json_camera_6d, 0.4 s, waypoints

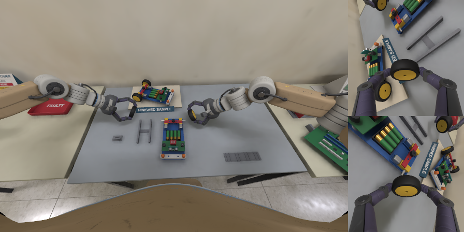R 98 -5 612, -58 25 78, -43 -90 -4, 56, tips 0 -36 145, 0 37 146. L -222 -22 622, 62 26 74, -37 93 -1, 56, tips 0 34 145, 0 -38 146. Base. Head 0 54. Camera 1375, 0 -58 -81
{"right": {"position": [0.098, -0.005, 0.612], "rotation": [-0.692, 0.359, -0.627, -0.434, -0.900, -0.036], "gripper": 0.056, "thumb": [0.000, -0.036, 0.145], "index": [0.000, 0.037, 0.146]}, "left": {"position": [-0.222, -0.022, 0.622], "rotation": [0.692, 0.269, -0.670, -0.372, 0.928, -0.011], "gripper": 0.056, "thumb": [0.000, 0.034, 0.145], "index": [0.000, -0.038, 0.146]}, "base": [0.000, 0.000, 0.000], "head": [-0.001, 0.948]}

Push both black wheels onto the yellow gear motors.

{"right": {"position": [0.099, 0.006, 0.622], "rotation": [-0.612, -0.212, -0.762, -0.097, -0.936, 0.338], "gripper": 0.041, "thumb": [0.000, -0.001, 0.134], "index": [0.000, -0.013, 0.124]}, "left": {"position": [-0.151, -0.007, 0.615], "rotation": [0.590, -0.279, -0.758, -0.075, 0.916, -0.395], "gripper": 0.041, "thumb": [0.000, 0.000, 0.133], "index": [0.000, 0.012, 0.125]}, "base": [0.000, 0.000, 0.000], "head": [0.001, 0.948]}
